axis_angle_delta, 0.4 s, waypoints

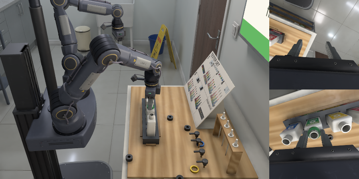R 463 -88 155, 0 0 -100, 26 97 0, 36. L 320 329 295, 0 0 -100, -23 97 0, 67. Base. Camera 292 -1119 907, 7 84 -53, 100 -9 0

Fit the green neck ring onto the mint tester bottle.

right position: 0.0 -0.1 -0.4; rotation: 0.35 0.61 0.71 0.1; gripper: 4.9
left position: 0.0 0.0 0.0
base: 0.0 0.0 0.0
